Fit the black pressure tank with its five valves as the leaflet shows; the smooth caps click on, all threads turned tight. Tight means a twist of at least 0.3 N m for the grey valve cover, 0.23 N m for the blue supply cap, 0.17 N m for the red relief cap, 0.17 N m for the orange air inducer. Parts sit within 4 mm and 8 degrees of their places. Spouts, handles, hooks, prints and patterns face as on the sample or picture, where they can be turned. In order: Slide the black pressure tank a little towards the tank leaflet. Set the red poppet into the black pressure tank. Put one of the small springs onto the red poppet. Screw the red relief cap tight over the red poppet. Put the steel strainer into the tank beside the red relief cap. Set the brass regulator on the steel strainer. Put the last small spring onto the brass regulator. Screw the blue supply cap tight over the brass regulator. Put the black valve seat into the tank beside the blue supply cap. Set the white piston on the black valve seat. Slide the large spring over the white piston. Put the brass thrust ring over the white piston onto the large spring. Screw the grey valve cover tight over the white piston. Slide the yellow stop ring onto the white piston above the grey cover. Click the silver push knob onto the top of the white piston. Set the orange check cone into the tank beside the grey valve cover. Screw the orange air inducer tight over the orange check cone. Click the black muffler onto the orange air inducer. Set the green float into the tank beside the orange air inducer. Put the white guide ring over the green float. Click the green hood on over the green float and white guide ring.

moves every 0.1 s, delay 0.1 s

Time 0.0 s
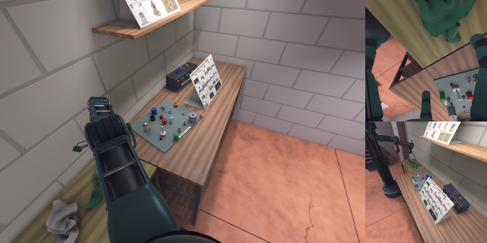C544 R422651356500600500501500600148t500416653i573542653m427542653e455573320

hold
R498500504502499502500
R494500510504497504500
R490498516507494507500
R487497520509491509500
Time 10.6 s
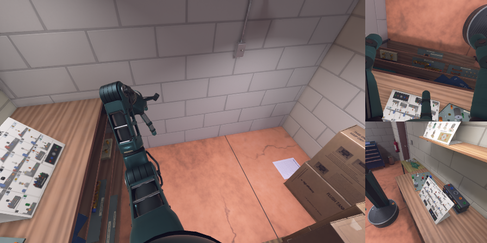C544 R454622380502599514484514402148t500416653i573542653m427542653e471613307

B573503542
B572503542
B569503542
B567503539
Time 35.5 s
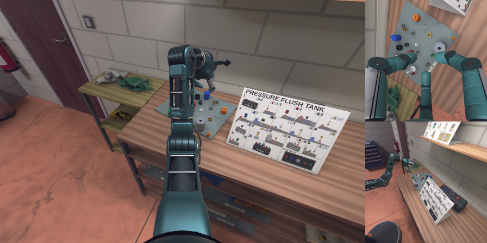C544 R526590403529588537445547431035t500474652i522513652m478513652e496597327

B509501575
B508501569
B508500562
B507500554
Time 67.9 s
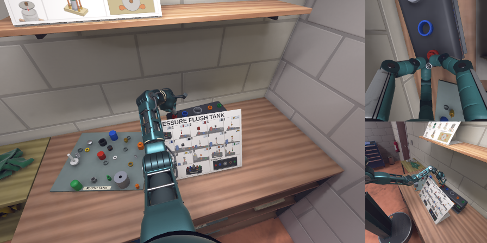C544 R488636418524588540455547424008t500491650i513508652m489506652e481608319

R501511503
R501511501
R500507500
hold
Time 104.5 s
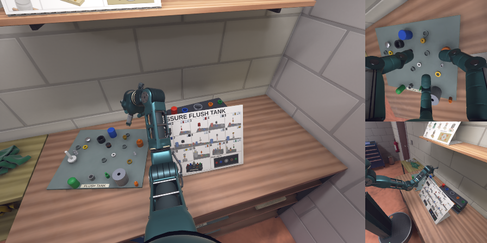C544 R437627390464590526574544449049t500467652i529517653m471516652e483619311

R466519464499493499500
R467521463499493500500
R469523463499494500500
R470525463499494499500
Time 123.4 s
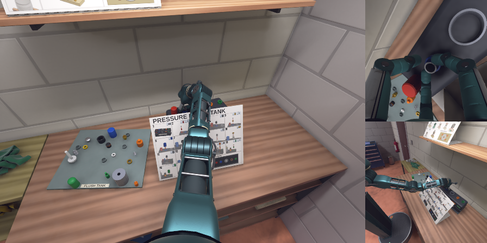C544 R503637426483591537539541417025t500478652i517510651m482510651e510599325

R500502499499501500500i507504501m493504501
Rt500499500i507504502m497502501
R500501500i507504502m500500501
R500492500500501500500i507504502m501499500
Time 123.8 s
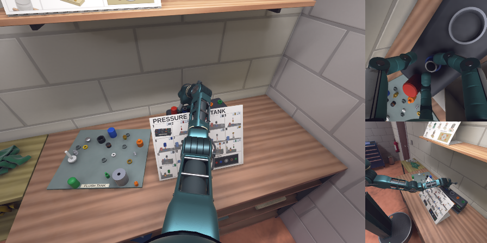C544 R503637426483591537538541417035t500474653i520512651m476514653e510599325

R498482499
R485474495500500500500i500500501
R472473490500499500500i497498500
R459478485500498500500
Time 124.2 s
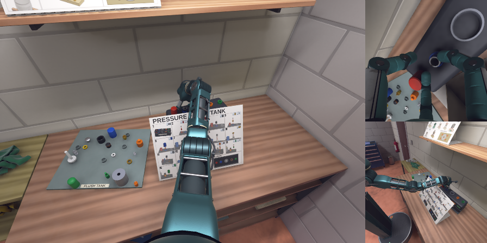C544 R500631425483591537537541417039t500474653i526515653m477513653e508599324

R453484483500497500500
R450490483500497500500
R450494483500497500500
R450500482499496500500
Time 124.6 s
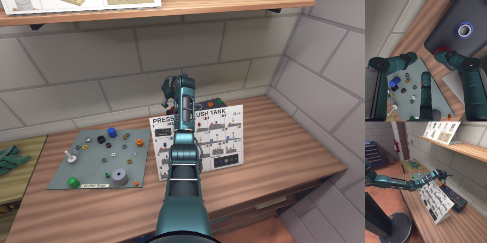C544 R482623418482591537540541418036t500474653i523513653m477513652e499605322

R449503482499496500500
R450509482500496500500
R451513483500497500500
R453519483500497500500
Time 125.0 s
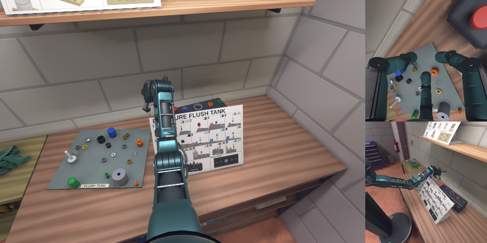C544 R460625411480591536545541420036t500474653i523513653m477513652e488610319

R454522484500497500500
R455526484500497501500
R457528485500497501500
R460532486500497500500
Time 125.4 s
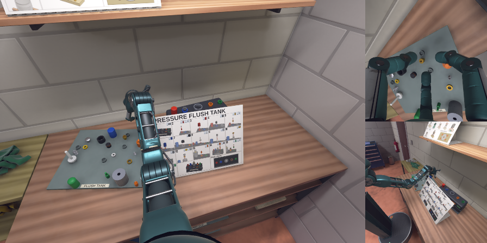C544 R441634404479591535548541422036t500474653i523513653m477513652e479615313

R464536488500497500500
R471541490
R479544492
R488538495
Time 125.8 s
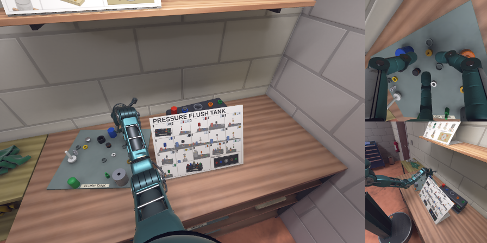C544 R425649399478591534551540424036t500474653i523513653m477513652e473619308

R495528498
R499515499
R500505500
hold
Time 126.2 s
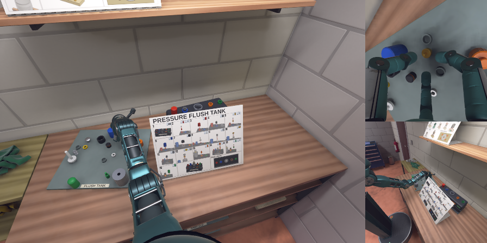C544 R422661398478591534551541424036t500474653i523513653m477513652e472621305

hold
R495508508
R491516515
R491520514
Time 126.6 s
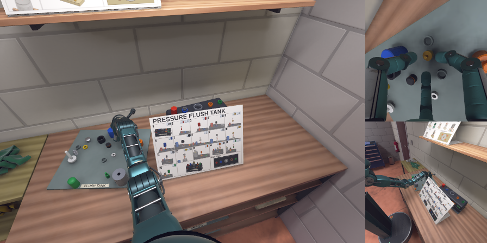C544 R420663400477591534550541424036t500474653i523513653m477513652e471619307

R494518509
R498511504
hold
R501500500
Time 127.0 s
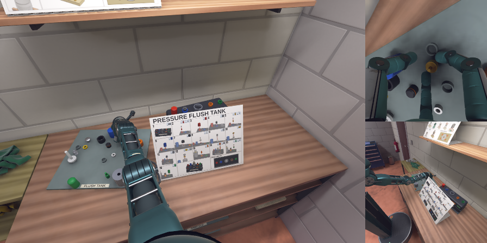C544 R419670403477591534550541424036t500474653i523513653m477513652e468611312

hold
Rt500503500i497498500m502499500
Rt500509500i492495500m507496500
Rt500512500i489494500m510494500
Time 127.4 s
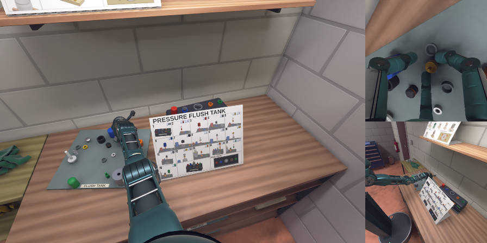C544 R419670404477591534550541424033t500475653i522512653m478513652e468611312

Rt500503499i496498498m504498499
Rt500504498i493496496m507496497
Rt500502498m507496496
Rt500505498i492495496m508495496
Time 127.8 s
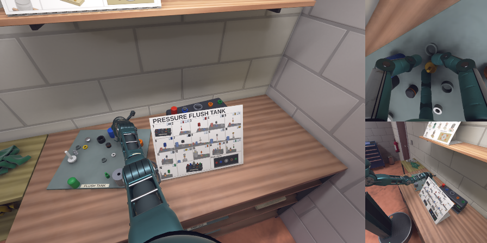C544 R419670404477591534550541424020t500484651i516509652m483510653e468611312

Rt500503499i492495497
R500498500
R501487500
R502474500
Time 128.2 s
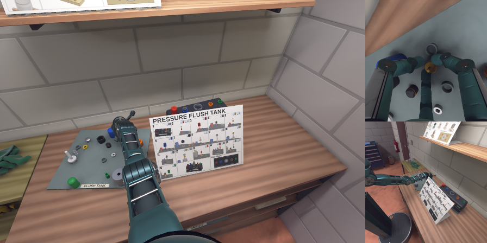C544 R419669403477591534550541424017t500487650i516509652m483510652e468611312

R505460501
R509452502500499500500
R517449504
R525451505500500500500
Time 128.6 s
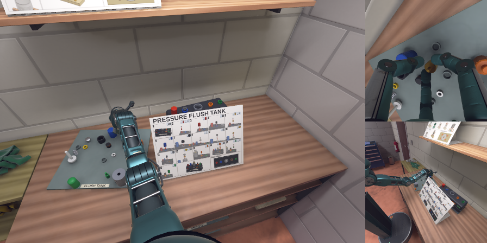C544 R421652404477591534551541424017t500487650i516509653m483510652e470613311

R534456507500501500500
R540462508499502500500
R545466510499502500500
R547469511500502500500
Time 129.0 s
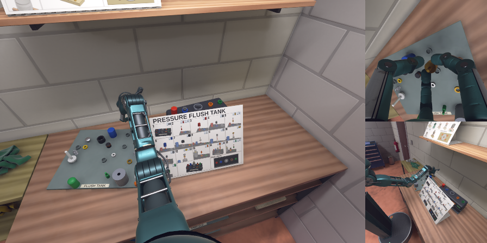C544 R436634407478591534549541423017t500487650i516509653m483510652e476612314

R549474510500503500500
R550477510500503500500
R551481511500503499500
R552485511500503499500
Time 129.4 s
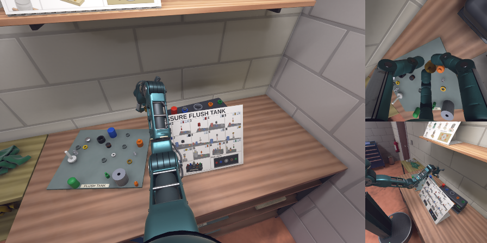C544 R457623411479591535546541422017t500487650i516509653m483510652e486609319

R554490511499503500500
R555495512500503500500
R555500512500503500500
R554504511500503500500
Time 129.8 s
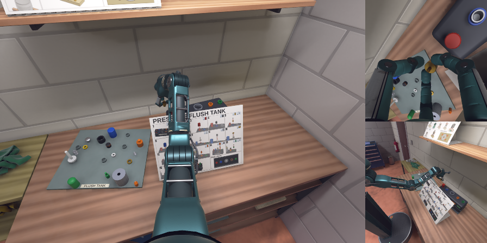C544 R480620416481591536543541420017t500487650i516509653m483510652e497605322

R553510511500503500500
R549515510500503500500
R537519508
R522519504
